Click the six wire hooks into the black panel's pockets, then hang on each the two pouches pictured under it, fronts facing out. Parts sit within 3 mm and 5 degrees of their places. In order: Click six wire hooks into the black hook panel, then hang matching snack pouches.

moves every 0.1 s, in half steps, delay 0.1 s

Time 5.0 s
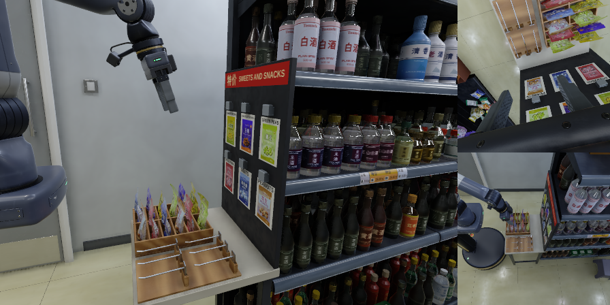C513 R468516405532594514460500592067e375426397

R537592524507498483500
R537592524506500485493
R537594524503500485500
R537590521499502487496
R531578515491506489500
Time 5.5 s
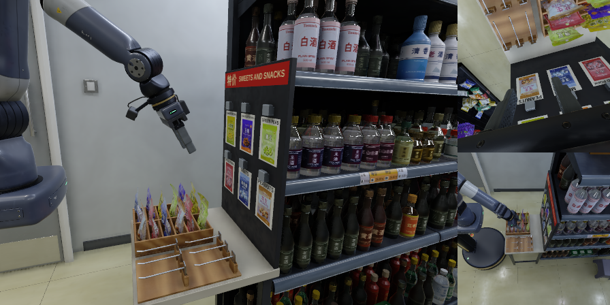C513 R478541412544588519459501591051e394432399

R526566508484510489496
R525558510488510482500
R527554514496506478500
R518536510499502484500
hold
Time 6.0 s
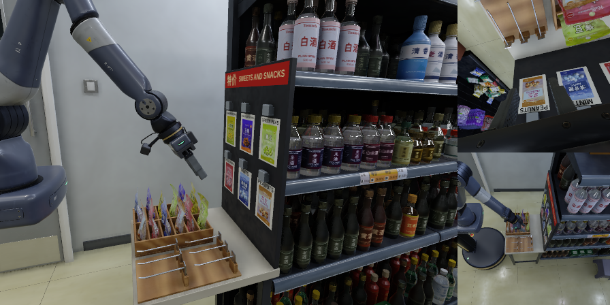C513 R486559415557582508467514593046e409439404

hold
hold
hold
hold
R504510501502500497494
R515538510511494491500
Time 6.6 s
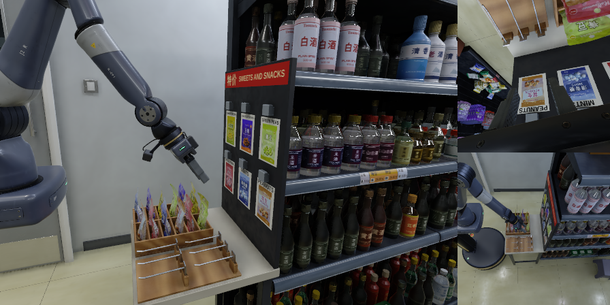C513 R486559415559581508467514593046e410440405

R522560518519488487490
R522576528527480492500
R515584528527480499500
R510586517516488501500
R509584509
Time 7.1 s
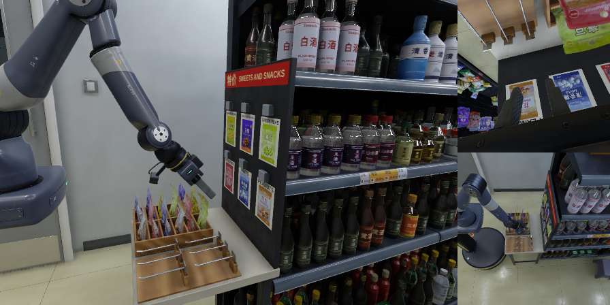C513 R491574420561575526459502591036e424451403

R507580505
R503568502
R501552498
R498534499
R498514499
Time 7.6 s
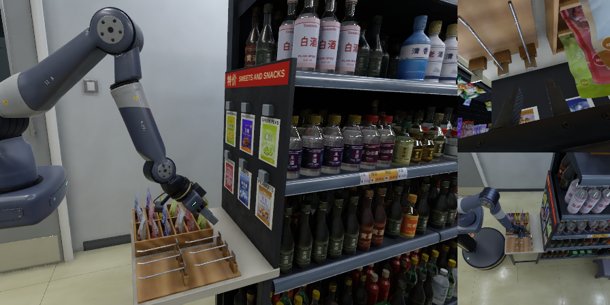C513 R493595421560574529457500590036e438470404

hold
hold
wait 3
R498496499
hold
hold
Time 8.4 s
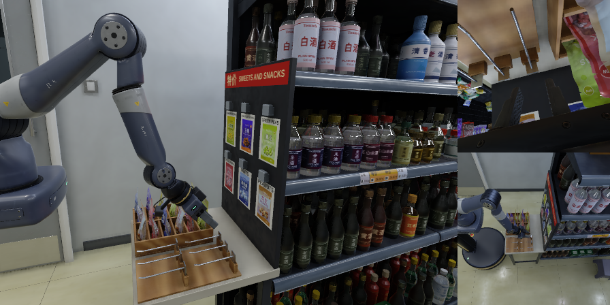C513 R493596421560574528457500590036e438470404

hold
R508516506
R519530511500498500500
R521536512
R516532509
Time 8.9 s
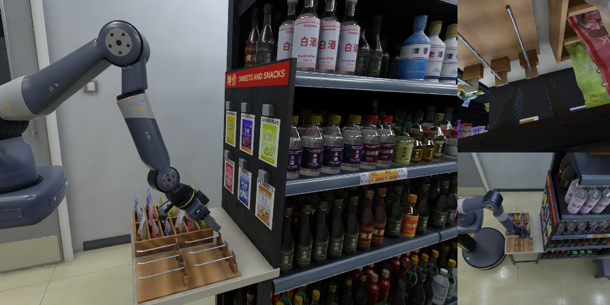C513 R496601423560575529456500590036e441475405

R513528506
R508524503
R504526501
R500526500
R500516500
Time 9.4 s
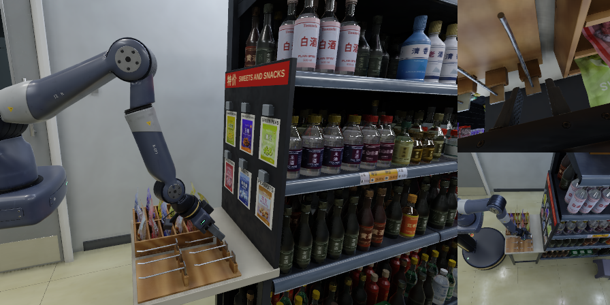C513 R499609424560575529456500590036e445483406

R498504499
hold
R498498499500500500476
R498498499
hold
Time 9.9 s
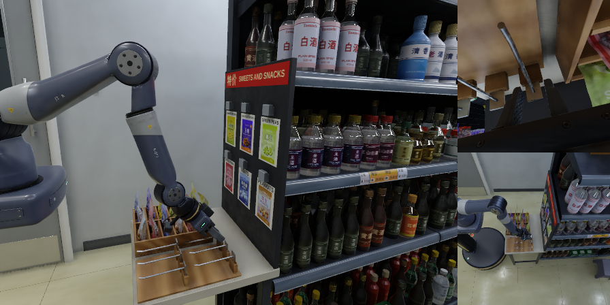C513 R499610424560575529456500590029e445484406

hold
hold
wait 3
R498476499
R498454499
R498436499
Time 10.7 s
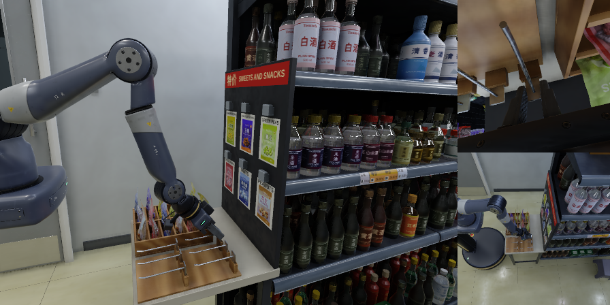C513 R498605424560575529456500590021e443479406

R500426500
R499414502
R498406503
R496402512501502498500
R497404525500502497500
